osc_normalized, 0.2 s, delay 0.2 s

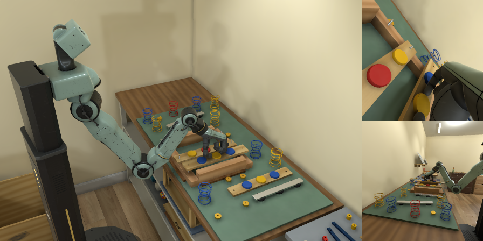R 571 -282 91, -5 -30 -95, 99 -16 -1, 24, tips 22 26 129, 23 85 130, 8 54 75, -13 51 67. Camera -312 -1288 1112, 48 71 -52, 83 -56 -1

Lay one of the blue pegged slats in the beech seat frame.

[0.001, -0.001, -0.033, 0.000, 0.000, 0.000, 0.85, 0.000, 0.000, 0.000, 0.000, 0.000, 0.000, 0.000, 0.000, 0.000, 0.000, 0.000, 0.000]
